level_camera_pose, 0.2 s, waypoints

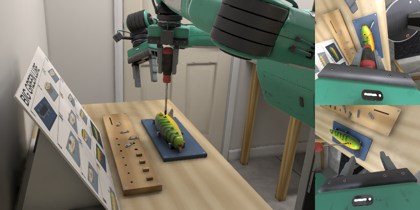R -30 276 992, 13 87 -48, -68 43 59, 70. L 35 203 863, 0 100 0, 99 0 -17, 29. Base. Camera 387, 1 34 94, 100 -3 0
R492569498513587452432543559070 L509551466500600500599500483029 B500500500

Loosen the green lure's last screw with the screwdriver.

L508551466500600500578500437019
